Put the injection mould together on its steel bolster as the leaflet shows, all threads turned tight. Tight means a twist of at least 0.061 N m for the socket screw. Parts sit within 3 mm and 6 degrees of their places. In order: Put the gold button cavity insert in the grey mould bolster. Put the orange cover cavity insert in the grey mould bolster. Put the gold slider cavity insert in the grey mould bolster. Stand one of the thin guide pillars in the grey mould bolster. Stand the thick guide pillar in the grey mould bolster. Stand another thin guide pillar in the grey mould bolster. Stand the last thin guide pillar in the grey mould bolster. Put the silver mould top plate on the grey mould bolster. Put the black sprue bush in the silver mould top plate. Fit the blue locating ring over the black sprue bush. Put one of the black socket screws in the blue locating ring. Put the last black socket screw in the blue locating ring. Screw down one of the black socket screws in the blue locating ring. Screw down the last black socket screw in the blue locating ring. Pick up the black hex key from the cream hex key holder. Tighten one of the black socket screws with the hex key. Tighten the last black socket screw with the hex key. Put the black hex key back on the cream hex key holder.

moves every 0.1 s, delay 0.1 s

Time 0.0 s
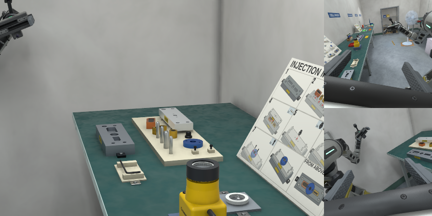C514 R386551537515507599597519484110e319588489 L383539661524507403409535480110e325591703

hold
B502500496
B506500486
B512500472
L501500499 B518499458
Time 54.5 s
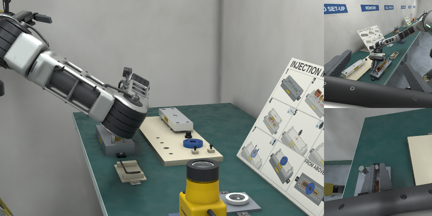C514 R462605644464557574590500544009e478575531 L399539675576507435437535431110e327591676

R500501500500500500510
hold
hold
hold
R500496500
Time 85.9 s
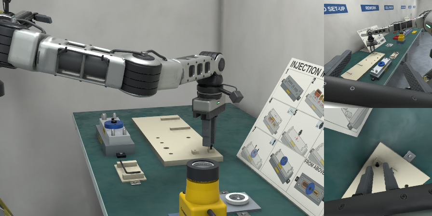C514 R531611590500600500453500412022e487552533 L399539675576507435437535431110e327591676

hold
R500500499
hold
R500499500
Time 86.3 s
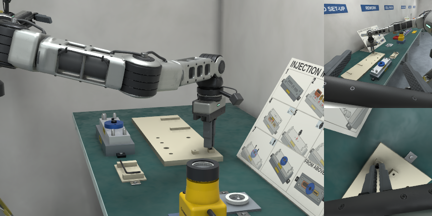C514 R531612590500600500453500412007e487553533 L399539675576507435437535431110e327591676

R498490501500499500500
R495479502500496500500
R482473507500488500500
R468472512500479500500
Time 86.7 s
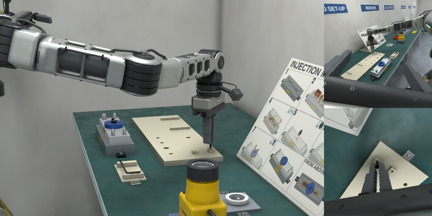C514 R530607591500600500455500411007e488551532 L399539675576507435437535431110e327591676

R458475516500473500500
R452480518500469501500
R449485519500466501500
R448489519500466501500
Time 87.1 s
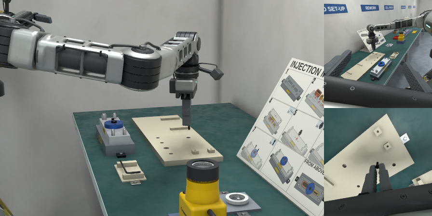C514 R513597597500600500492500400007e488548529 L399539675576507435437535431110e327591676

R447492520500466501500
R447493520500465500500
R448495520500465500500
R448498519500466500500
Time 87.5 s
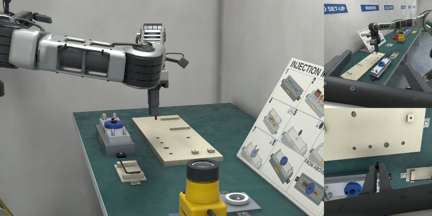C514 R490593605500600500542500409007e488548534 L399539675576507435437535431110e327591676

R451502518500468501500e501499525
R456506517500471501500
R469510512500479500500
R482512507500488500500
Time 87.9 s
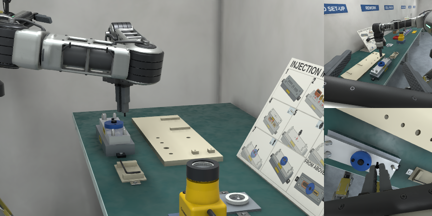C514 R469593613500600500580500439007e489548544 L399540675576507435437535431110e327591676

R492508503
hold
R500500500500500500500
hold
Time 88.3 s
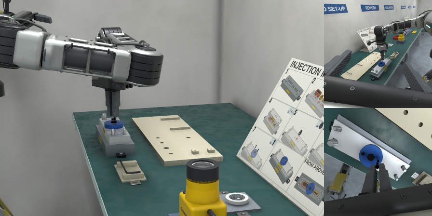C514 R464596615500600500586500449007e488550547 L399539675576507435437535431110e327591676

hold
R501502499
R500504499
R500505499
R500505499
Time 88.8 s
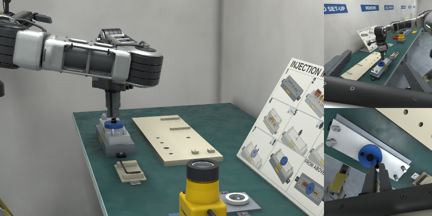C514 R464598614500600500586500449007e488550547 L399539675576507435437535431110e327591676

R500506500
R499506500
R500506500
R500505500
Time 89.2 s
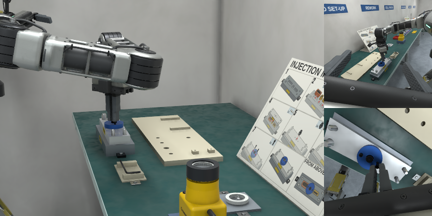C514 R464600614500600500586500449007e488551547 L399539675576507435437535431110e327591676

R501505500
R500506500
R500506500
hold
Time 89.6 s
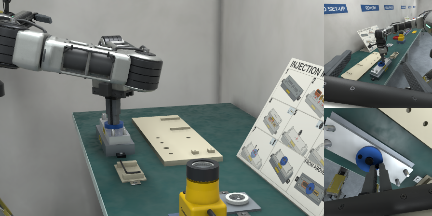C514 R464602614500600500586500449007e488552546 L399539675576507435437535431110e327591676

hold
R501501500500477500510
R502500500500453500508
R503500500500444500500
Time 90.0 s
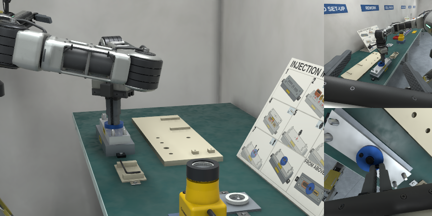C514 R465603614500600500595500469017e488552546 L399539675576507435437535431110e327591676

R503499500500444500500
R503500500500444500500
R503500501500443500500
R503500502500443500500
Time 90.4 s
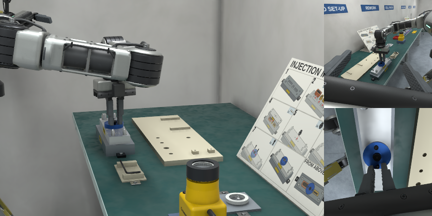C514 R466603614500600500587500550015e488550546 L399539675576507435437535431110e327591676

R502500502500452500485
R500500500500492500500
R498500499500534500500
R498500498500555500500
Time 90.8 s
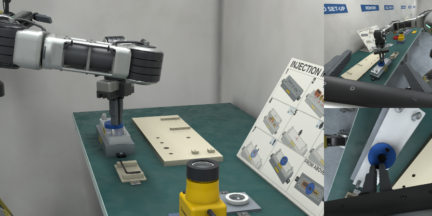C514 R466603615500600500563500577007e489548546 L399539675576507435437535431110e327591676

R497500499500560500500
R497500499500561500500
R497500500500560500500
R497500501500560500500
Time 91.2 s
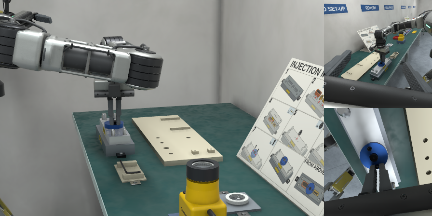C514 R465603614500600500600500500007e488551546 L399539675576507435437535431110e327591676

R497500501500552500510e499502502
R500500501500511500508
R502499500500466500500
R503499500500444500500
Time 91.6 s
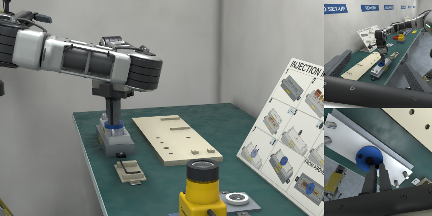C514 R465603614500600500592500461007e488552546 L399539675576507435437535431110e327591676

R503500500500440500500
R503500501500440500500
R503500501500440500500
R503500502500440501500
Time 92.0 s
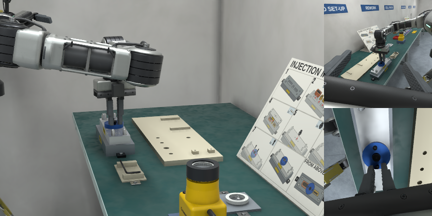C514 R466603614500600500588500547015e488550546 L399539675576507435437535431110e327591676

R502500501500448500485
R500500500500489500500
R499500499500534500500
R498500498500556500500
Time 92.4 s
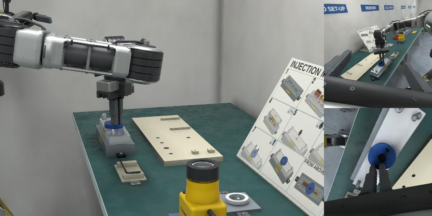C514 R466603615500600500563500577007e488548546 L399539675576507435437535431110e327591676

R497500499500560500500
R497500499500560500500
R497500500500560500500
R497500501500560500500
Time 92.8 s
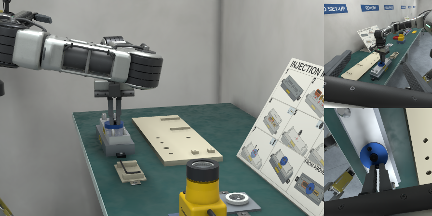C514 R465603614500600500600500500007e488551546 L399539675576507435437535431110e327591676

R498500501500552500510
R500500500500510500508
R501500499500466500500
R503500499500445500500
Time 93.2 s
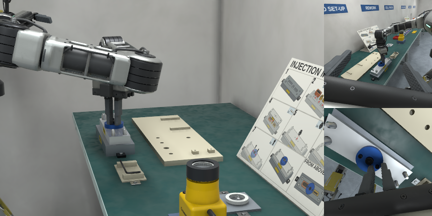C514 R465603614500600500592500462015e487553546 L399539675576507435437535431110e327591676

R503500500500440500500
R503500501500440500500
R503500501500440500500e502490500
R502500501500440500500
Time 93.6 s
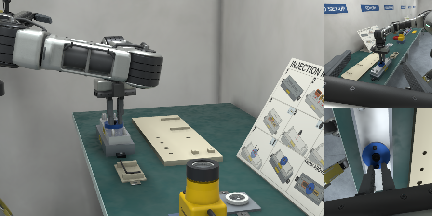C514 R466602614500600500589500546015e488550546 L399539675576507435437535431110e327591676

R502499502500448500485
R500500501500489500500
R499500499500534500500
R497500498500556500500
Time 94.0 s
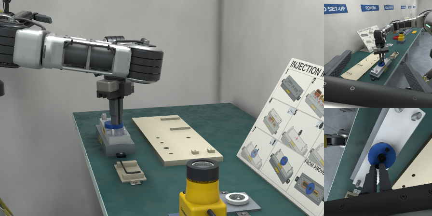C514 R466602615500600500563500578007e489548546 L399539675576507435437535431110e327591676

R497500499500560500500
R497500500501560500500
R497500500501560500500
R497500501500560500500
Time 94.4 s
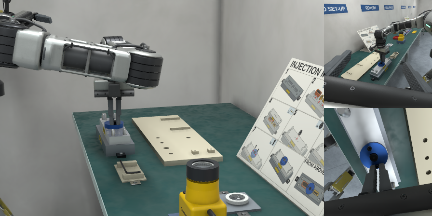C514 R465602614500600500600500500007e488551546 L399539675576507435437535431110e327591676

R498500501500552500510
R500500501500511500508
R501500500500466500500
R503500499500444500500
